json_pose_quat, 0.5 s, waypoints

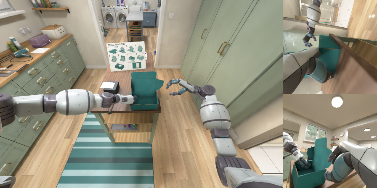R 674 -223 984, 8 78 -61, 62 44 65, 38, tips 21 29 153, 29 87 155, 6 87 154. L 680 89 877, 75 -13 -65, 8 99 -10, 4, tips 21 -50 152, 29 -74 154, 6 -74 154. Base. Head 0 47. Camera 107 -1 1547, 68 0 -73, 0 -100 0
{"right": {"position": [0.674, -0.223, 0.984], "rotation": [0.109, -0.313, -0.842, -0.426], "gripper": 0.038, "thumb": [0.021, 0.029, 0.153], "index": [0.029, 0.087, 0.155], "middle": [0.006, 0.087, 0.154]}, "left": {"position": [0.680, 0.089, 0.877], "rotation": [0.413, 0.017, 0.908, -0.061], "gripper": 0.004, "thumb": [0.021, -0.050, 0.152], "index": [0.029, -0.074, 0.154], "middle": [0.006, -0.074, 0.154]}, "base": [0.000, 0.000, 0.000], "head": [0.001, 0.821]}

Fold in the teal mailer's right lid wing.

{"right": {"position": [0.699, -0.225, 0.981], "rotation": [0.161, -0.374, -0.803, -0.435]}, "left": {"position": [0.683, 0.089, 0.869], "rotation": [0.431, 0.022, 0.900, -0.060], "gripper": 0.000, "thumb": [0.024, -0.073, 0.143], "index": [0.029, -0.059, 0.148], "middle": [0.006, -0.068, 0.151]}}
